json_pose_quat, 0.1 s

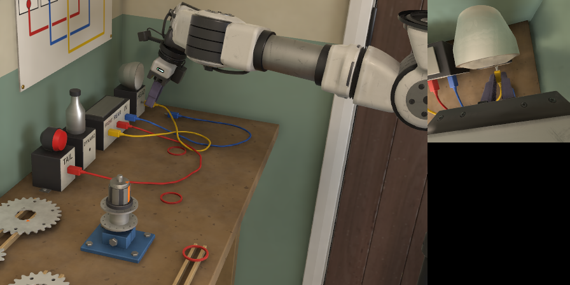R 775 -448 45, 34 -4 -94, -10 -100 1, 12. Base. Camera 453 935 586, 11 -90 -41, -99 -15 8
{"arm": {"position": [0.775, -0.448, 0.045], "rotation": [0.013, 0.983, -0.046, 0.176], "gripper": 0.012}, "base": [0.000, 0.000, 0.000]}

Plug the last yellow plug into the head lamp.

{"arm": {"position": [0.783, -0.449, 0.045], "rotation": [0.012, 0.983, -0.046, 0.177], "gripper": 0.000}}
